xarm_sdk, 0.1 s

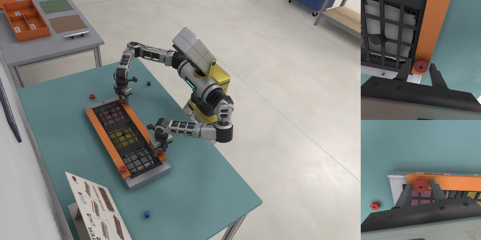R 436 -221 72, 0 0 -100, -27 96 0, 46. L 434 225 72, 1 0 -100, -100 -1 -1, 46. Base. Camera 913 960 1267, -43 -54 -73, -84 54 9
right.set_servo_cartesian([436.3, -220.9, 71.9, 179.9, -0.1, -164.4])
right.set_gripper_position(356)
left.set_servo_cartesian([434.0, 224.8, 71.8, -179.7, 0.0, -89.4])
left.set_gripper_position(357)
base.move(0.0, 0.0, 0.0)

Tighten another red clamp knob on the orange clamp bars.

right.set_servo_cartesian([436.4, -221.1, 71.8, 179.9, -0.1, -142.9])
left.set_servo_cartesian([434.1, 224.8, 71.8, -180.1, 0.1, -67.9])
